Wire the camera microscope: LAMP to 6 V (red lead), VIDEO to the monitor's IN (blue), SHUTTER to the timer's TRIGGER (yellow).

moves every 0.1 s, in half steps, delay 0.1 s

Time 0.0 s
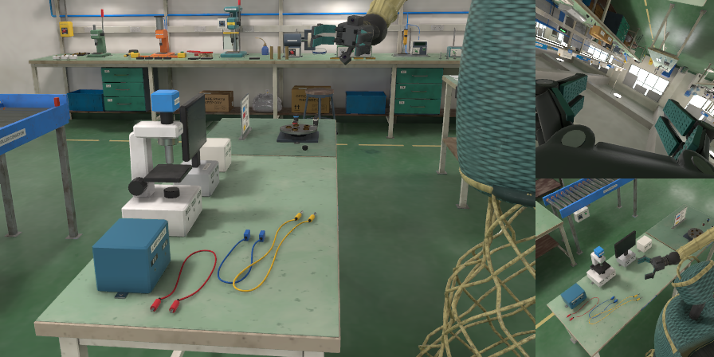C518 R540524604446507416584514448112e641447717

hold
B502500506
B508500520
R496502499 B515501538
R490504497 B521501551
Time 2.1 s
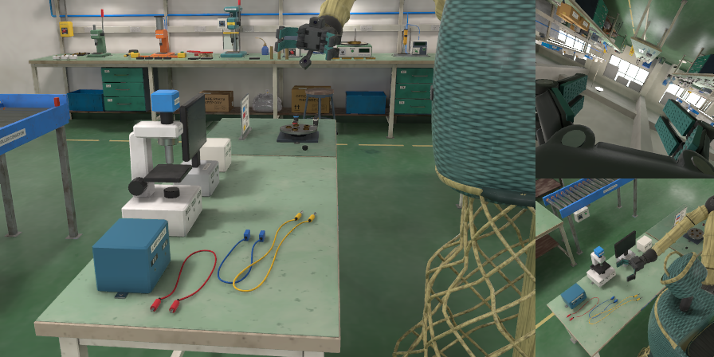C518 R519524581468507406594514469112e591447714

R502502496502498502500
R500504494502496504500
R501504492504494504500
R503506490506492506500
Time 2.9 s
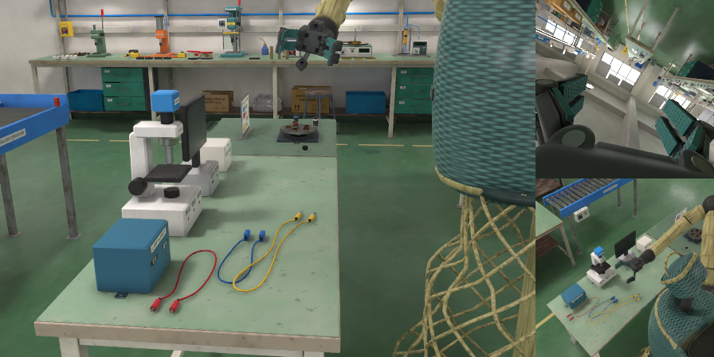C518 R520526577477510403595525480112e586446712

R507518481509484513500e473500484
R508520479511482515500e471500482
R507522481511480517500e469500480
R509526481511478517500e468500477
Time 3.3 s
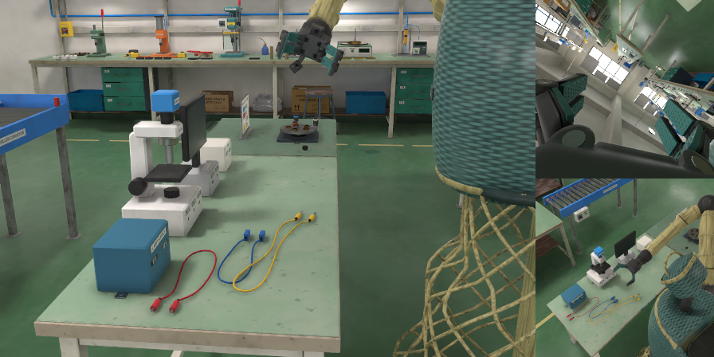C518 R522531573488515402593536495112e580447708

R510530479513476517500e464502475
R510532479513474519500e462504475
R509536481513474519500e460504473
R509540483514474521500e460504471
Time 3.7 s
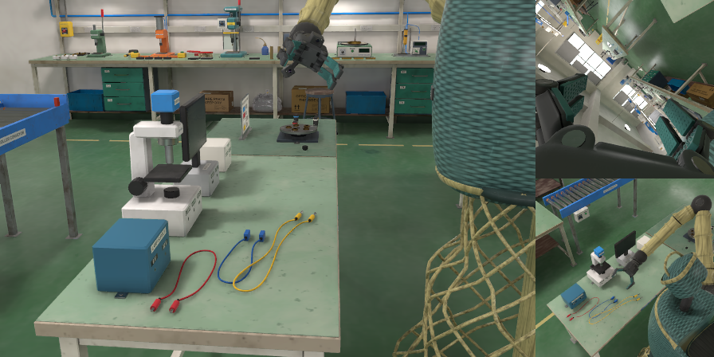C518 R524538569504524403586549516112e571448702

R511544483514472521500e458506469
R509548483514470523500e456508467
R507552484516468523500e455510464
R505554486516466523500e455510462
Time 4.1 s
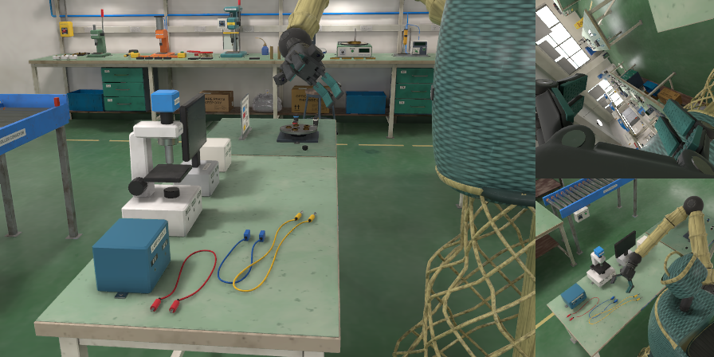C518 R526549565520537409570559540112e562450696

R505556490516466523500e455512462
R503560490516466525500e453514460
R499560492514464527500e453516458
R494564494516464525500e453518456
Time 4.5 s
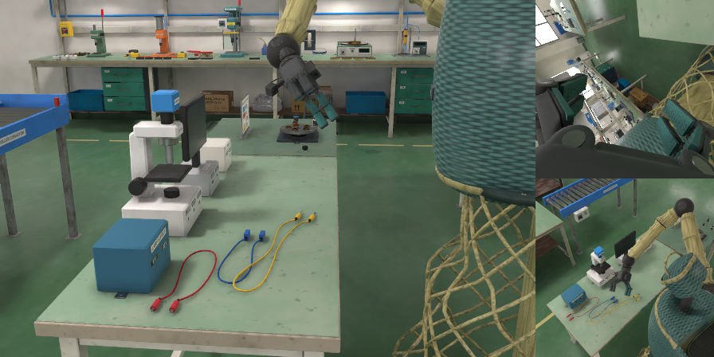C518 R526562563534551421544565562112e551453687

R490564493516464525500e453522456
R486564493516464527500e455520455
R482564495516464529500e457522455
R478562494514464529500e457524453
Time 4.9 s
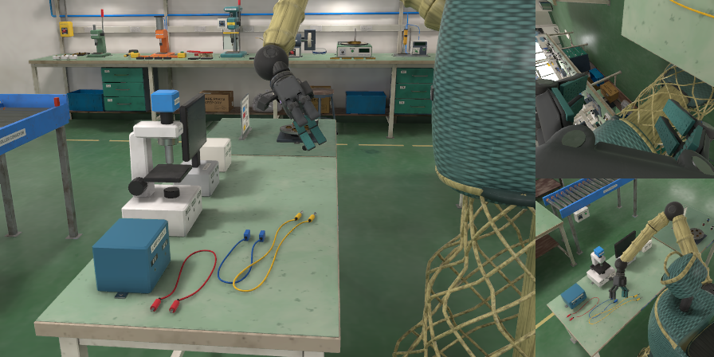C518 R524574562541566437516563576112e544457680

R473564492514464529500e457524453
R469562490514464529500e460526451
R465560487514466529500e462528451
R461558485514466531500e464528451
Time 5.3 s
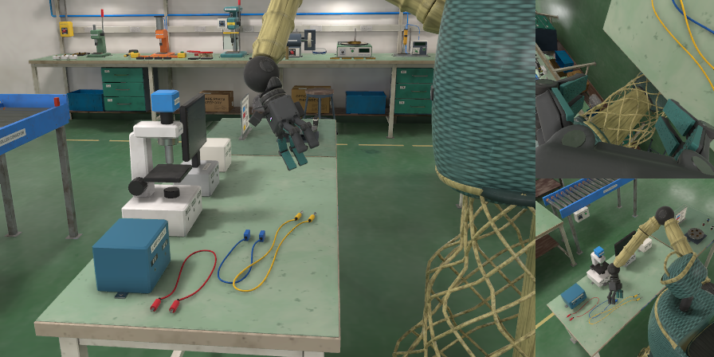C518 R516590560540582458477553581112e532465668

R457554481512466531500e466528451
R455552479510468531500e468530451
R452548474510468531500e470528452
R450544470510470531500e471528454
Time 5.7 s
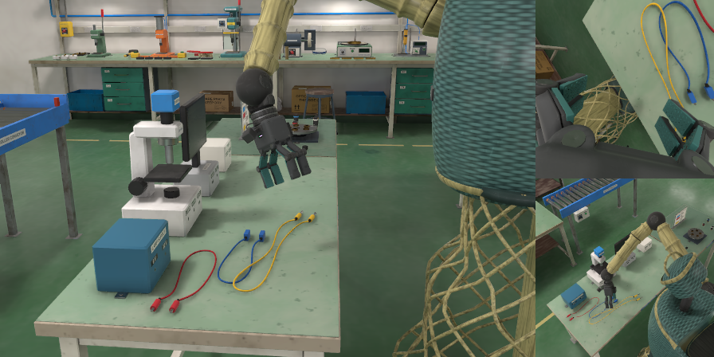C518 R506601555529592473446538575112e525473658

R448540466508470531500e474530452
R449536462506472531500e475530454
R451532460506474529500e477530454
R453528458506474529500e479528456
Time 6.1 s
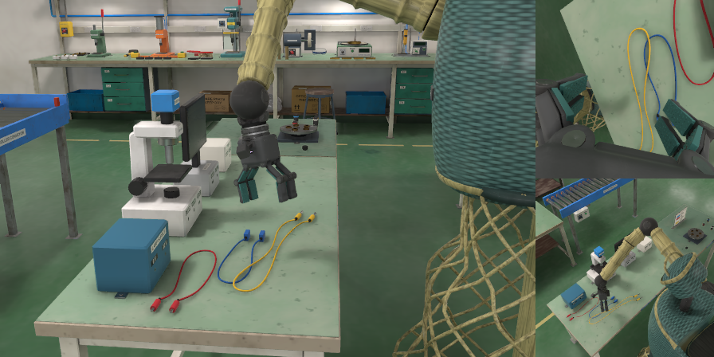C518 R495609547513598483425521562112e519480648

R453526454504476528500e481528456
R455520453502478528500e485524459
R457518453502478526500e487524461
R459512453502480526500e487526463
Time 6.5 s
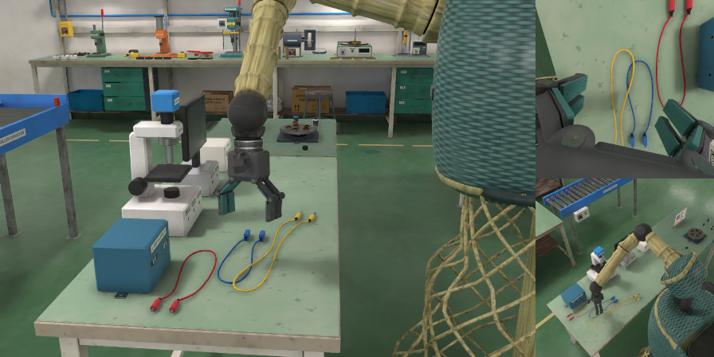C518 R485614537496599487412503548112e515487639

R461510453502482524500e488526467
R467508453500484522500e490524467
R469506456500484520500e492520471
R473504456498486520500e492522473
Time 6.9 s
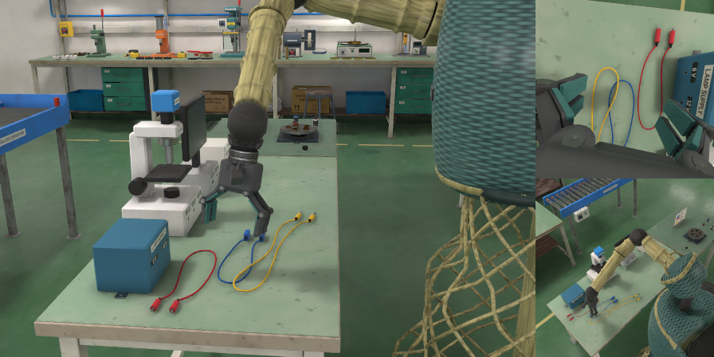C518 R477616527481597486407487535112e513493631

R477502460499488518500e494518475
R481500464499488516500e496514478
R482500467499490514500e496516480
R484500471499492512500e495516482
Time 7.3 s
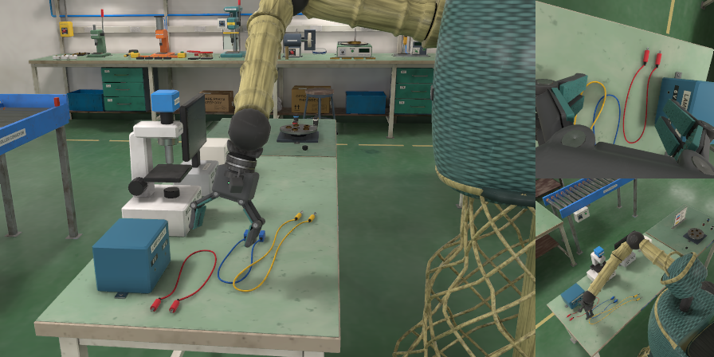C518 R473616519471594484407476527112e511497626

R486498475499494512500e497512486
R490498479499494510500e499506490
R493498483500496506500e499508492
R495498488500496504500e498506494
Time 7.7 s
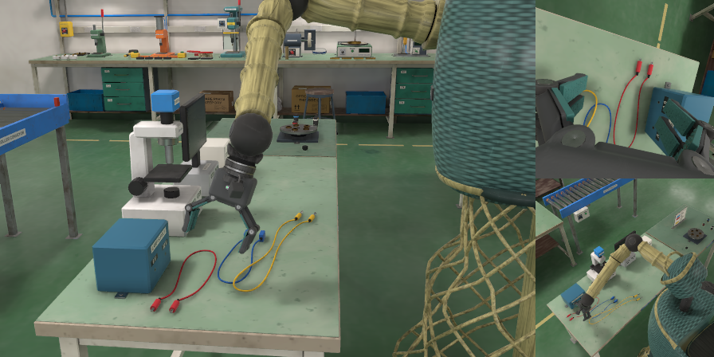C518 R470616514466592482407470523112e511499624

R498500494
R500500498500500502500
hold
hold
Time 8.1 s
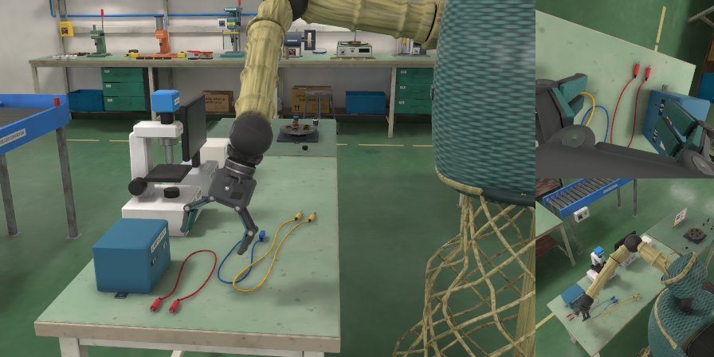C518 R470616513465592482408469523112e511499623

hold
R490498497502500498460
R478496494504500494460
R459494489507500490460
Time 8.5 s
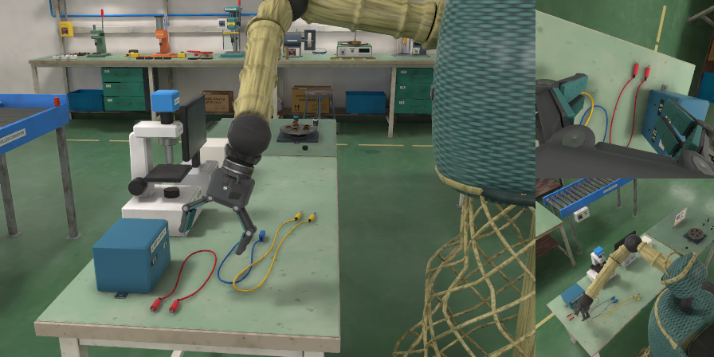C518 R467616512466593483407470522096e511499622

R441494486511500489460e496524470
R423498484515502485465e494544451
R419506482519502481500e495556433
R433520485519502481500e497562428
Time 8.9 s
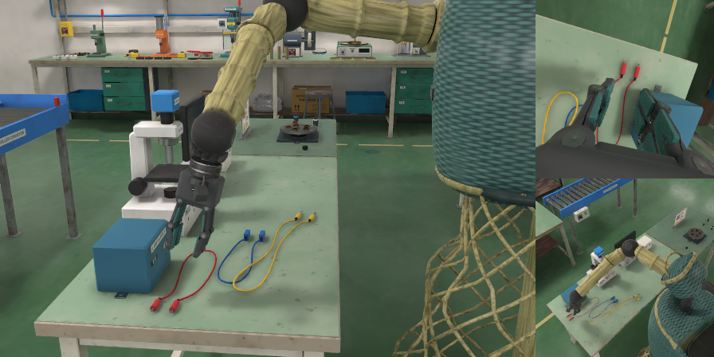C518 R452616509477597494404479520036e510508612

R451532488517502483500
R472536494513502489500
R488534497506500496500
R498526500
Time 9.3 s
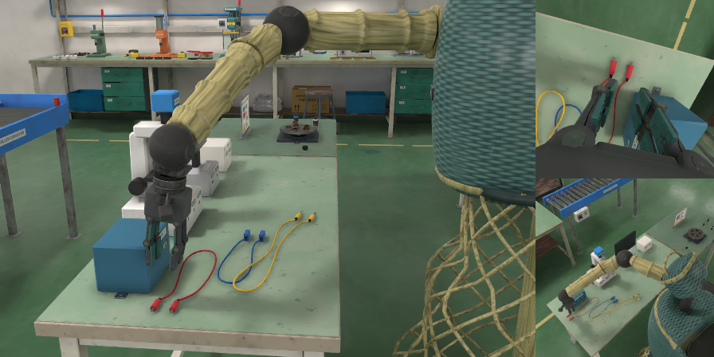C518 R445623507487599503403487519036e510519600

R500516502
hold
hold
hold
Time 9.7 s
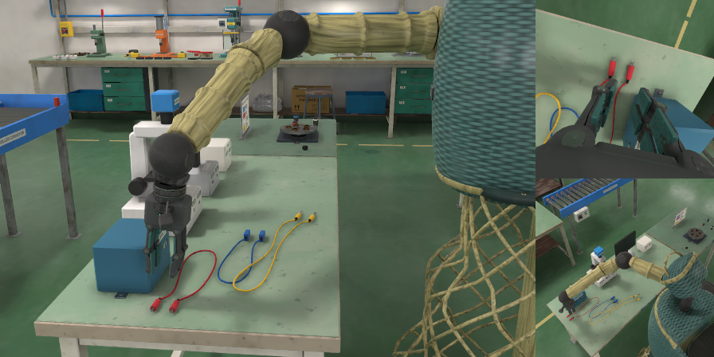C518 R445625508486599503403486519036e510520600

hold
R500506500500504498500
R500512498498510496500
R498522496498516494500
R496532496497524490500e503546488
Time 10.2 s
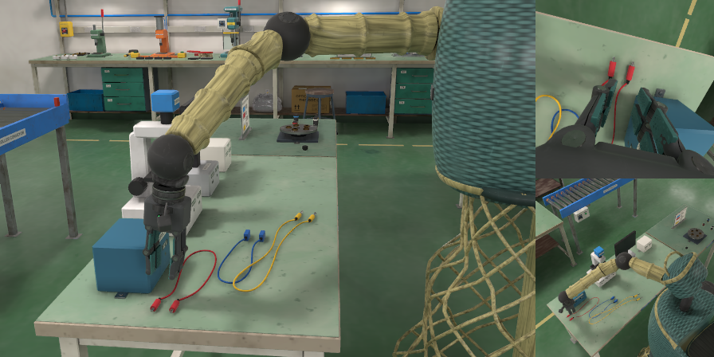C518 R445627507489599503404488524036e510523598

R496542496497530488500
R494548496497532488500
R496546496499528490500
R498540496501522492500
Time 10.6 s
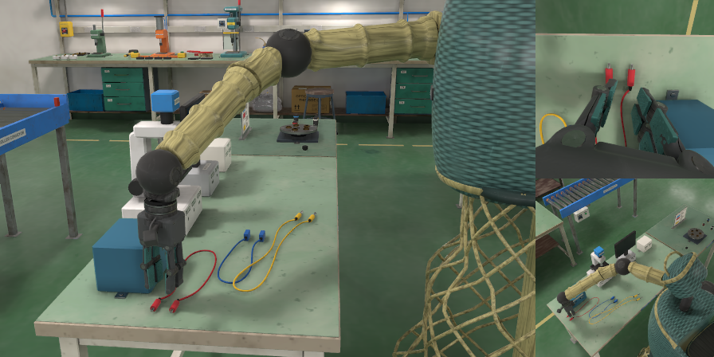C518 R443636507499600503411498545036e512534593

R498528498500512496500e507536486
R498520500e504532500
R500516500e502528502
R502514500500500500464e502520504
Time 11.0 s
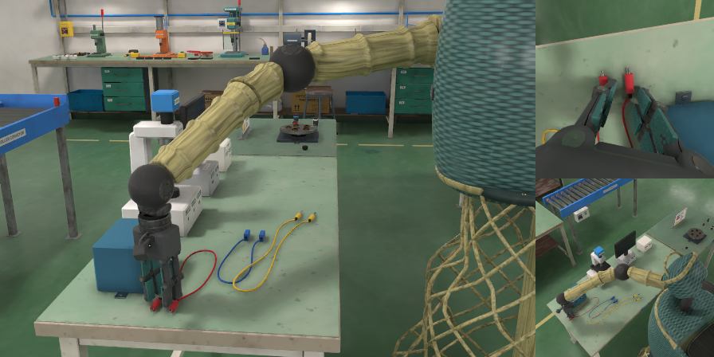C518 R443642506502600502414500552035e513541591

Re500508502
hold
hold
hold
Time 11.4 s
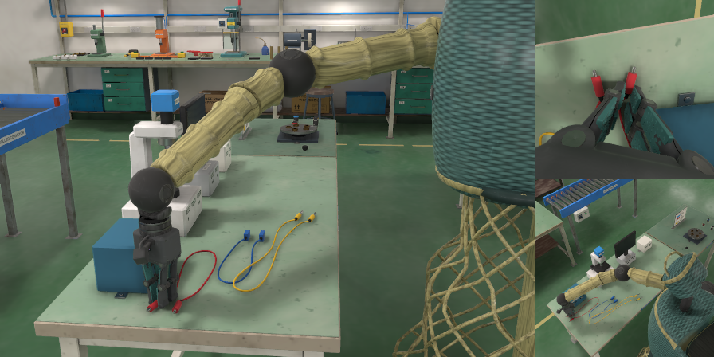C518 R443643506502600502414500552011e513542592

hold
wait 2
R502492500
R502480500
R502460506500502504500
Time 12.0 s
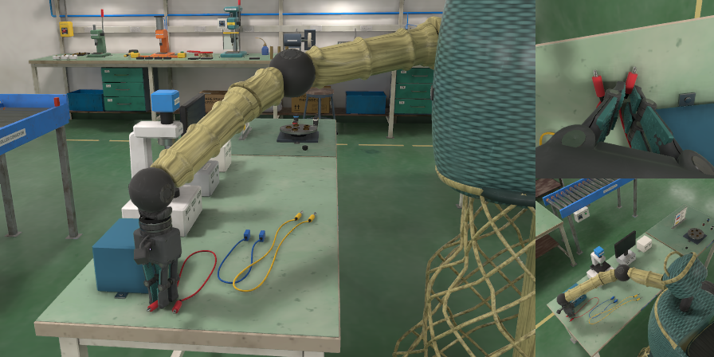C518 R443642506502600503414500552011e513540592

R503446516495506508500e484450551
R507442537489514515500e477436589
R512448557484522523500
R518462580478528530500e489418644
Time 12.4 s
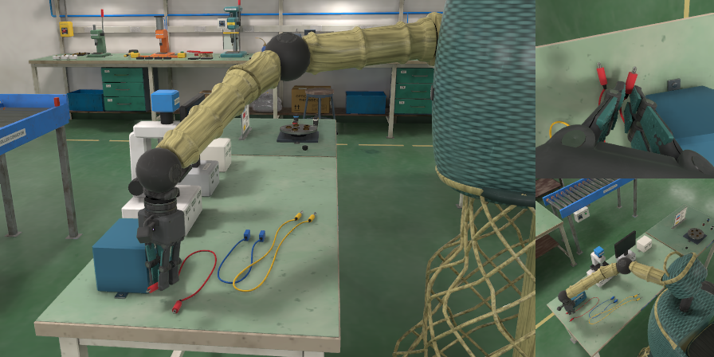C518 R444631512492600498419495558011e509526610

R525478594473532534500e499424646
R532490603472536530500e510432637
R534496611474540524500e516452628
R534502613481540513500e521476620
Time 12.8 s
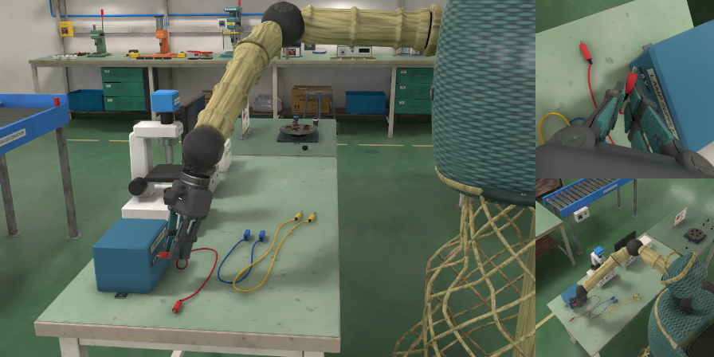C518 R450626532467593485438491578011e510512640

R533500615486540503500e524490610
R533502615490542493500e526498602
R533502615493542485500e529496594
R533500615498542474500e530490582
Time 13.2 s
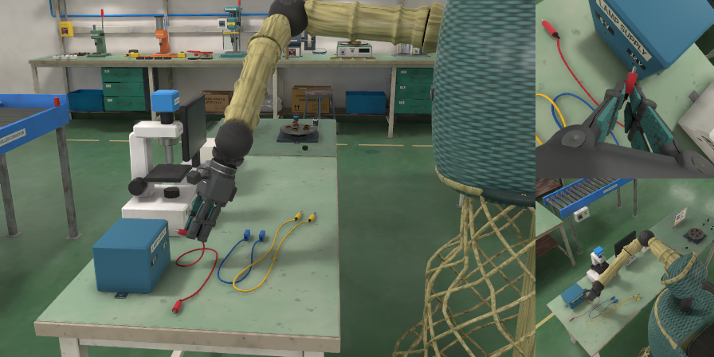C518 R457627554460591485461498592011e515510658

R533502617503542464500e529490570
R530504613505540458500e526494558
R524506604505538454500e522506550
R512510585505532458500e514520533
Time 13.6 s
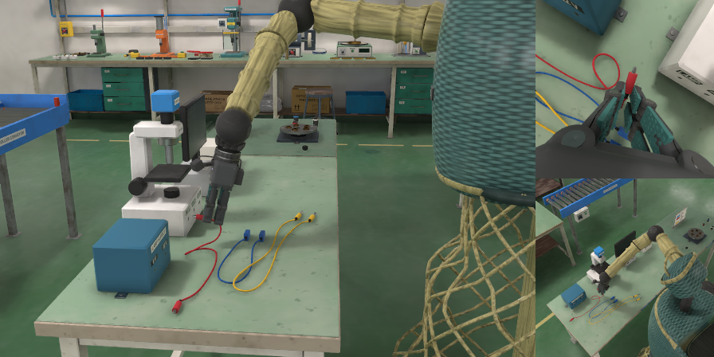C518 R464627582483598496495503600011e522509677

R497514564505524466500
R485516539504514480500
R481516519503506490500
R486512505
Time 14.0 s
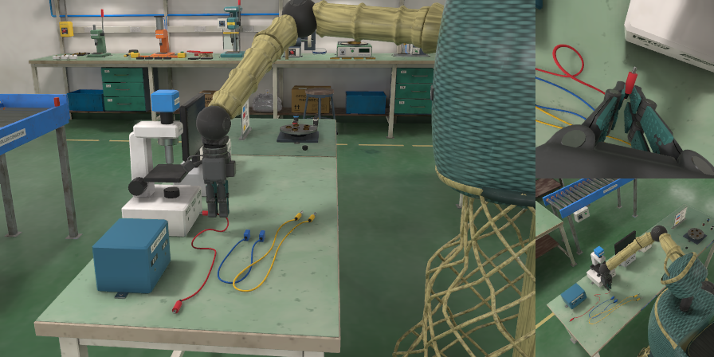C518 R463630594503600499510501599011e523514679

R490506501
R494502500
hold
hold
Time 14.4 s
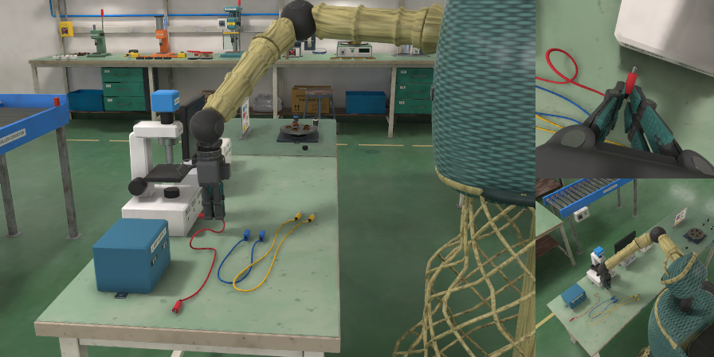C518 R462632595503600499511500599011e522514678

R492504501502502502500
R486508503502502504500
R484508503
R486508503500500504500e500514502
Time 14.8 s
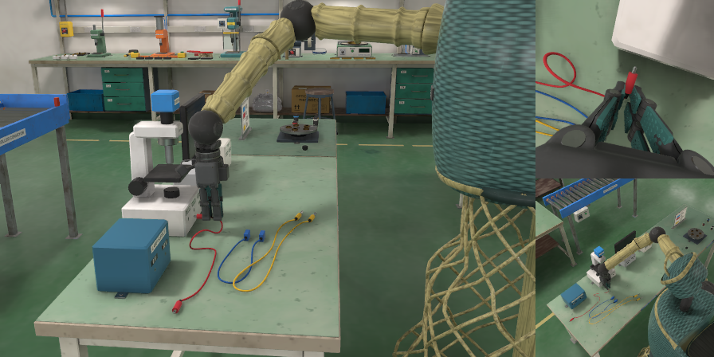C518 R460633595502600500512500599011e522514677

R488506503e500514502
R490506503e498508498
R490502499
R490500499
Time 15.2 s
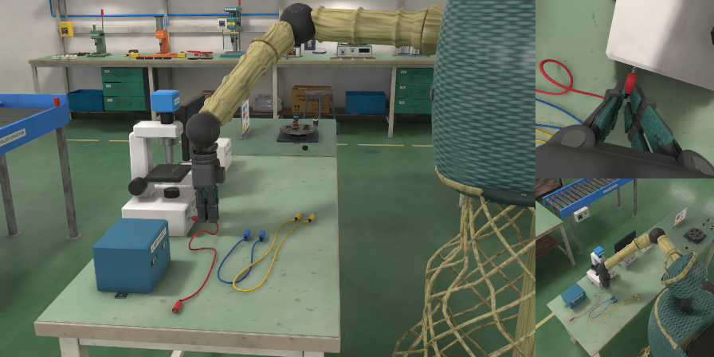C518 R457634596501600500512500599011e522517677

R486500501
R480498502500500502500
R474498504500500504500
R470498504502500506500
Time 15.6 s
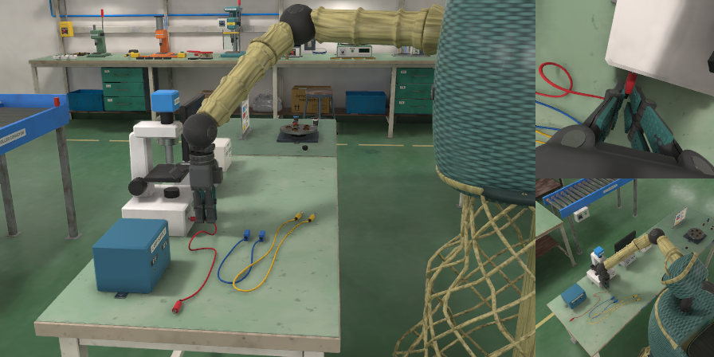C518 R456634596502600500512500599011e521518676

hold
hold
R474498504499500508500
hold
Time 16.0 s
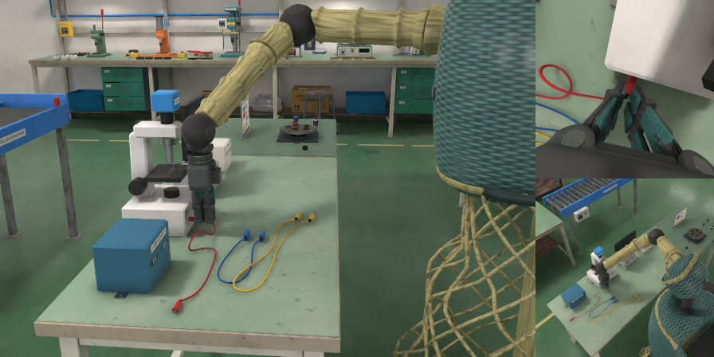C518 R455634596501600500512499599011e521517675

hold
R474496504
R470496504
R470496504
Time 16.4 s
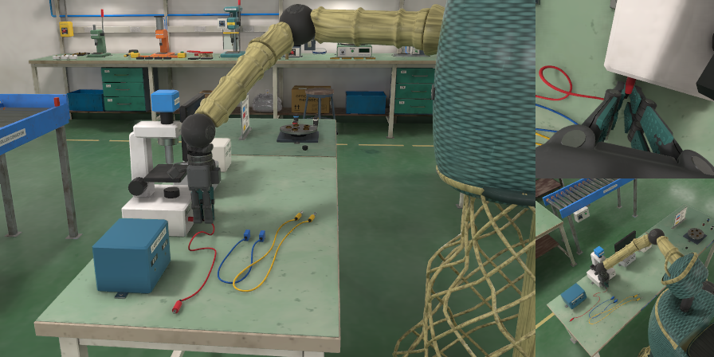C518 R454634596501600500512500599011e521518675

hold
hold
R486498503500500506500
R498498502500500504500e505496510
R502498500e505498510
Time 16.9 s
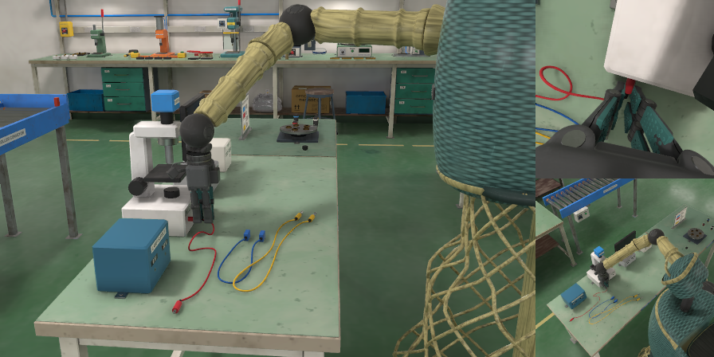C518 R454634596502600500512500599011e521517676

hold
hold
R500496500500500500525
hold
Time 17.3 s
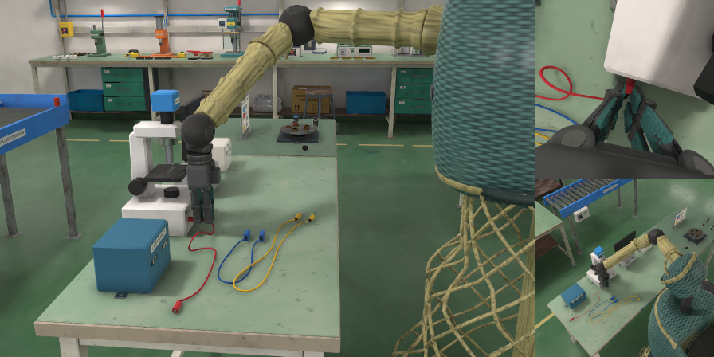C518 R454634596501600500512500599011e521518676

R502492500
R506488498500500502500
R511476491500496504500
R514468479499492510500
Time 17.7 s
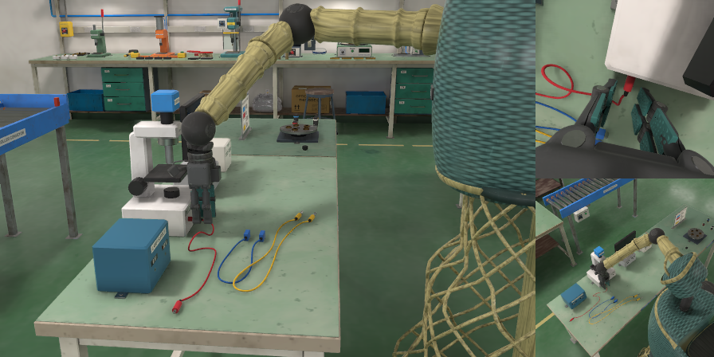C518 R455632596500600500511500599036e522515677

R515466455496480520500e504470502
R511470431496468530500e499468490
R505480404497454538500e488476469
R499490382499444540500e478484446
